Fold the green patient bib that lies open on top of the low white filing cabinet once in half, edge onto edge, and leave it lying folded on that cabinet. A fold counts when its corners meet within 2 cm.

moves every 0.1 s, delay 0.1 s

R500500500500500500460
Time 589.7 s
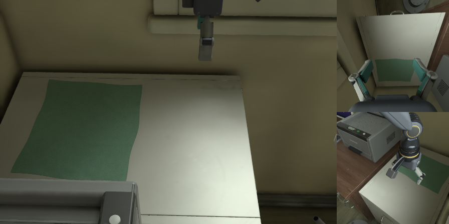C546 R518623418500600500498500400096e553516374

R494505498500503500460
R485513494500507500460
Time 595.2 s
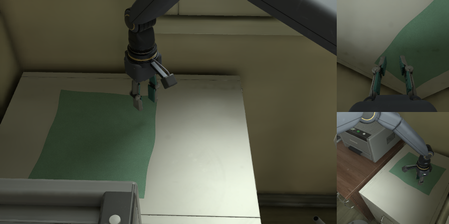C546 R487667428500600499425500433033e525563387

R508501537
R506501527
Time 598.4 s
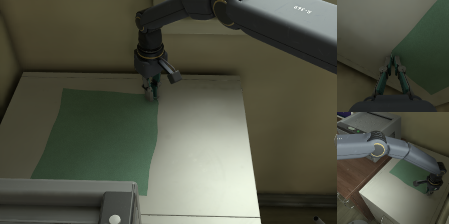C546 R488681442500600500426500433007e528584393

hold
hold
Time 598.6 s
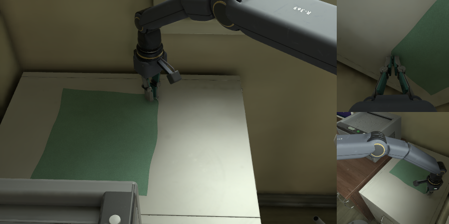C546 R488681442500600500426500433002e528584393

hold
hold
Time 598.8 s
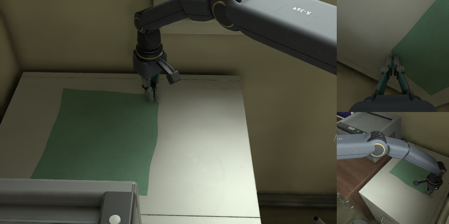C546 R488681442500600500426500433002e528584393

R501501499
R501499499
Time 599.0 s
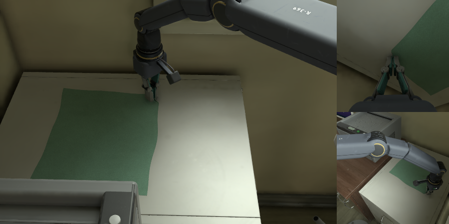C546 R488681442500600500426500433002e528584393

R499496499
R498493498
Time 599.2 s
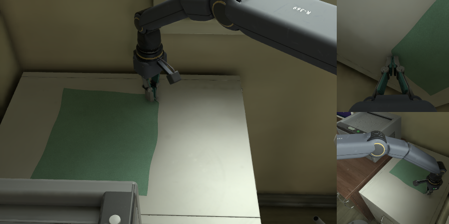C546 R488681441500600500426500433002e528584393

R497491497
R496492497
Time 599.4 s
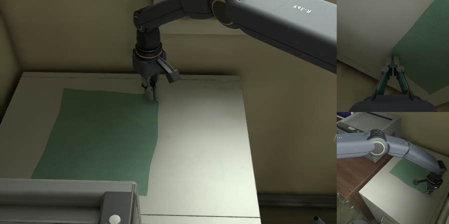C546 R488679441500600500426500433002e527581392

R497495498
R500498499
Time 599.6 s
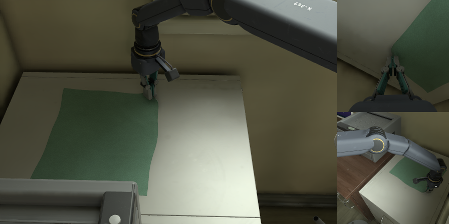C546 R487678440500600500426500433002e527581392

hold
hold
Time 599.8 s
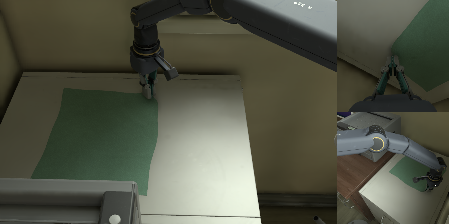C546 R487677440500600500426500433002e527580392

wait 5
R495494495500499500500
R488487488500497500500
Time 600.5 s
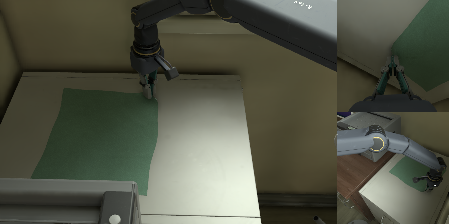C546 R487677440500600500426500433002e526579391

R481484479500495500500
R478485472500492500500
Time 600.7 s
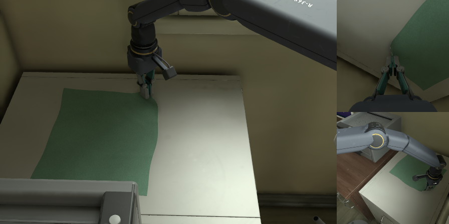C546 R483674437500600500428500431002e524575389

R476488468500487500500
R476493466500484500500
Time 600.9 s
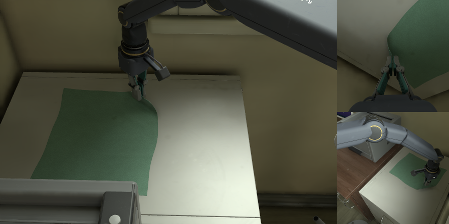C546 R478671430500600500433500425002e521571385

R478496465500483500500
R480499466499483500500
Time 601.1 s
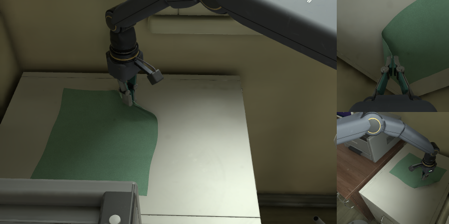C546 R473669422500600501444500417002e519569381

R482500468499483500500
R485501469500483500500
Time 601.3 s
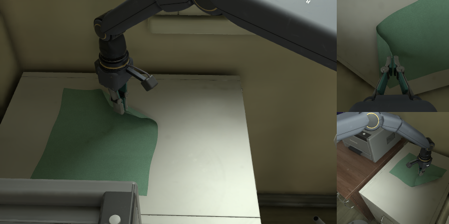C546 R469669415500600500455500411002e517568377

R488501470500483500500
R491501471500483500500
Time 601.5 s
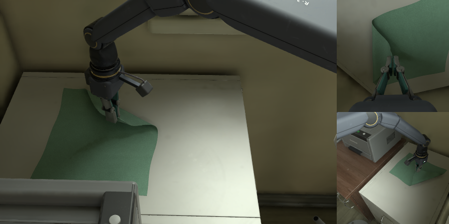C546 R466669408500600500467500406002e515567374

R494500473500483500500
R496500474500483500500
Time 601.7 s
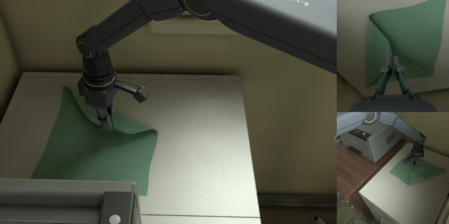C546 R464670402500600500480500402002e514565371

R499500475499483500500
R502500476499483500500
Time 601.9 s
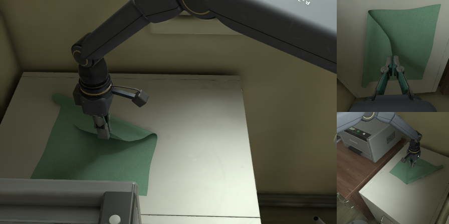C546 R463670396500600500493500400002e513563369

R505499477500483500500
R507499479500483500500
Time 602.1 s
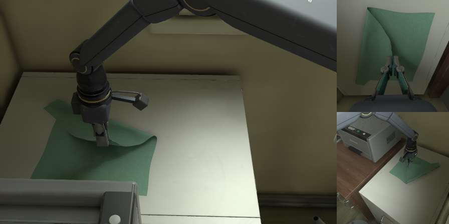C546 R464670391500600500506500400002e513560367

R509498482500483500500
R511497484500483500500
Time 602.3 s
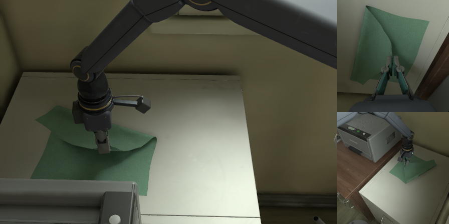C546 R466669386500600500519500402002e514557366

R513498485500482499500
R514498486499483499500
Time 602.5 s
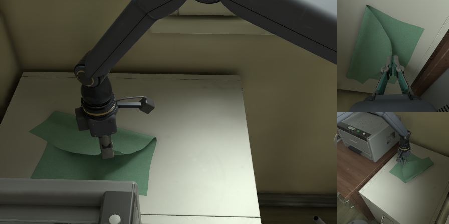C546 R468669383500600500532500405002e514554366

R515498488499483500500
R516499491500483500500
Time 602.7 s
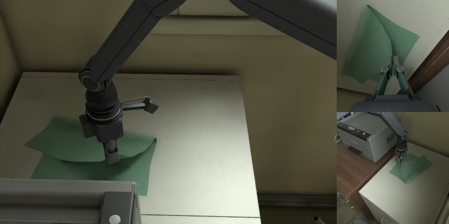C546 R472668380500600500544500410002e516552366

R516499492500483500500
R515499493500484499500
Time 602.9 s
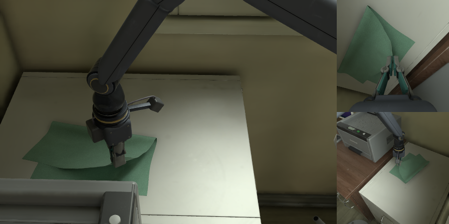C546 R475668378500600500556500417002e517549366

R509499495500490500500
hold
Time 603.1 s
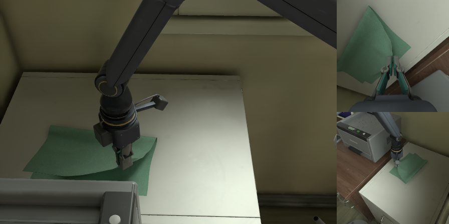C546 R478668376500600500565500424002e517548367

hold
hold
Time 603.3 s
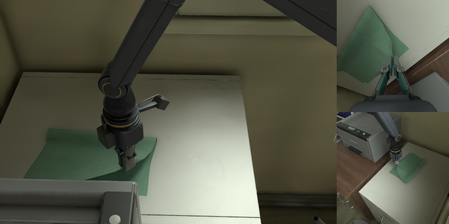C546 R478668376500600500566500425002e518548367

R505503494500499500500
R510507488
R509513489500499500500
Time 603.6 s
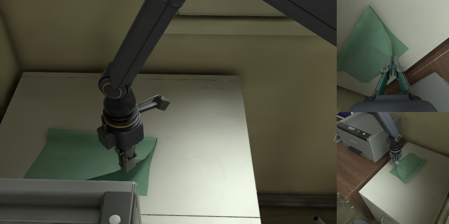C546 R480669374500600500566500425002e517547365

R506518492
R504519494
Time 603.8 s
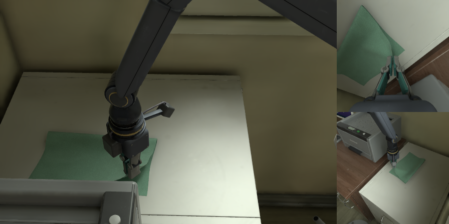C546 R482672372500600500567500426002e516550365

R502516495
R502509497
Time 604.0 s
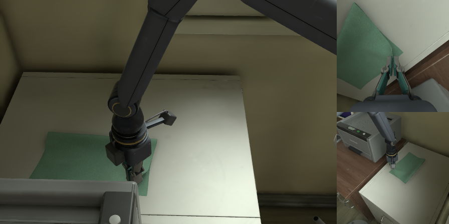C546 R482676371500600500567500426002e514553364

hold
R500500500
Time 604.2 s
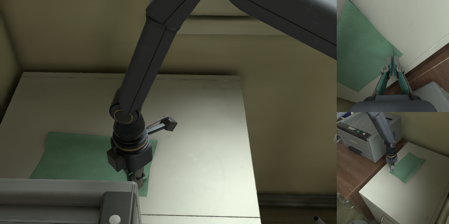C546 R483678370500600500567500426002e514553364

hold
R500500500500500500524
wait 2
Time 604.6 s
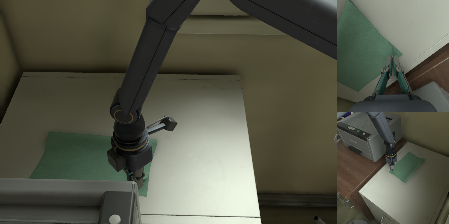C546 R483678370500600500567500426002e514553364

hold
hold
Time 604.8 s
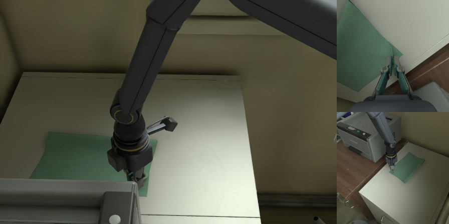C546 R483677370500600500567500426008e514553364

hold
hold
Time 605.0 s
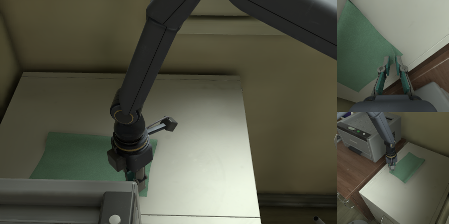C546 R483677370500600500567500426023e514553364

hold
R500501500
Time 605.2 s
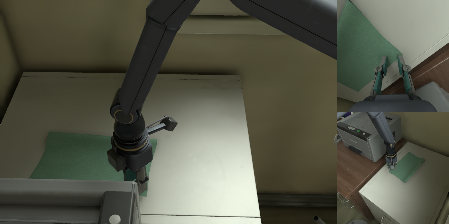C546 R483677370500600500567500426026e514553364

R502505498
R504508496
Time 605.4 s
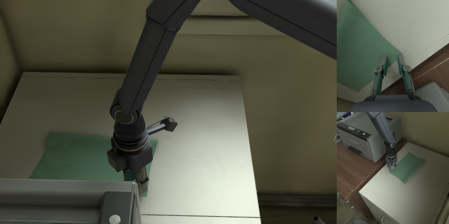C546 R483678370500600500567500426026e514554364

R506507493
R508504491
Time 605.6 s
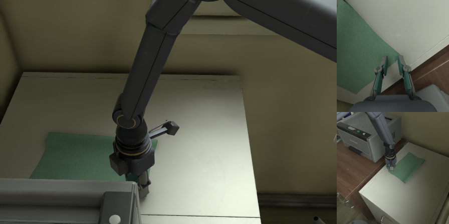C546 R484680368500600500567500426026e513554363

R509502490
R508500490
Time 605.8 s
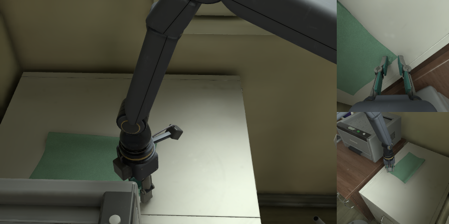C546 R486681366500600500567500426026e513554362

R508500491
R508500492
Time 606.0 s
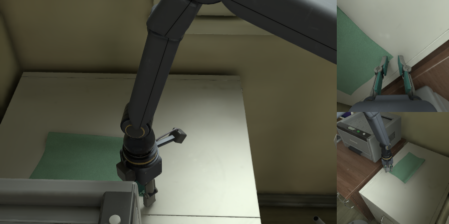C546 R488681364500600500567500426026e513553360

R506501494
R503501496
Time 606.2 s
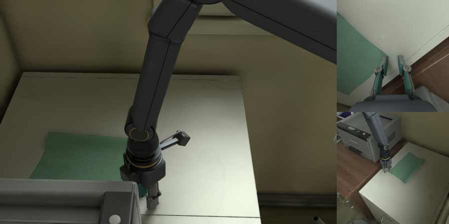C546 R489681363500600500567500426026e512553359

R501502498
hold
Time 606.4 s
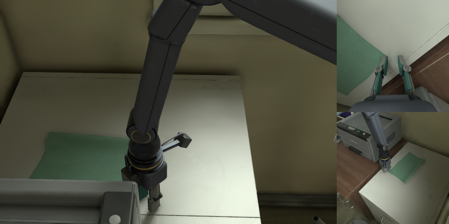C546 R490681362500600500567500426026e512553359

hold
R501502500
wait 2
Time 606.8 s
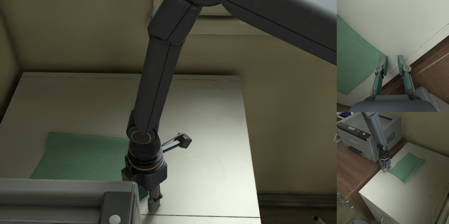C546 R490681362499600500567500426026e512553359

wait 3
R501488500500500499518
R501473500
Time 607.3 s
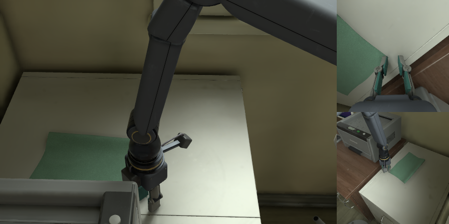C546 R490680362500600500567500426026e513551359

R501462499
R502457497
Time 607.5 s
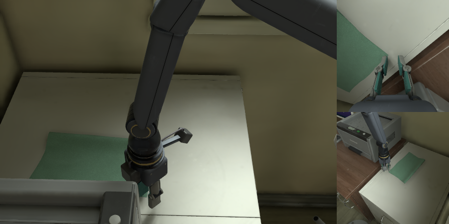C546 R490673362500600500567500426026e516544358

R502459497
R503467497
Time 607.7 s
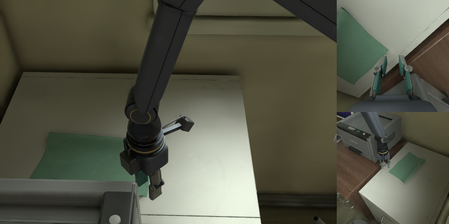C546 R490663362500600500567500426038e521536357

R502482498
R500494499
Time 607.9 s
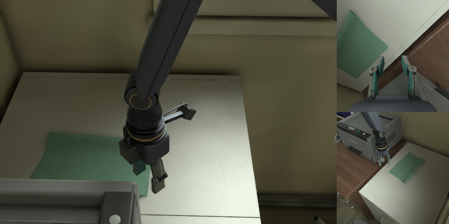C546 R491657361500600500567500426044e523532356

hold
hold
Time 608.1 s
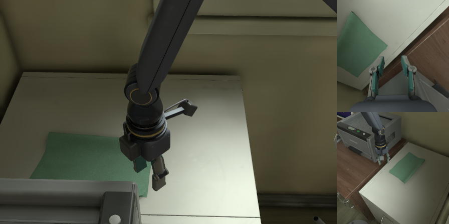C546 R491656361500600500567500426044e523532356

hold
hold
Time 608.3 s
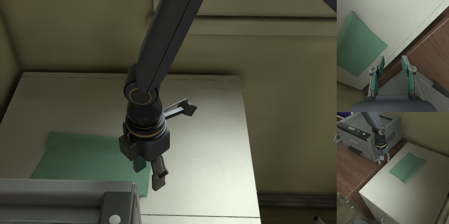C546 R491656361500600500567500426044e523532357

hold
hold
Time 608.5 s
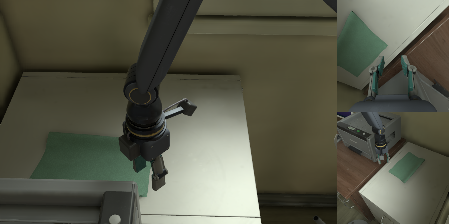C546 R491656361500600500567500426044e523532357

hold
hold
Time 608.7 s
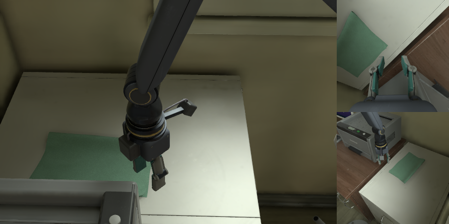C546 R491656361500600500567500426044e523532357

hold
hold
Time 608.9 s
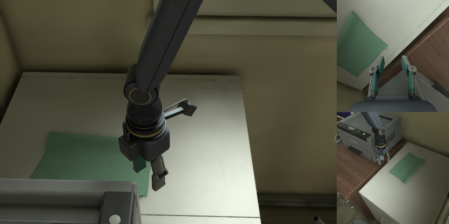C546 R491656361500600500567500426044e523532357

done
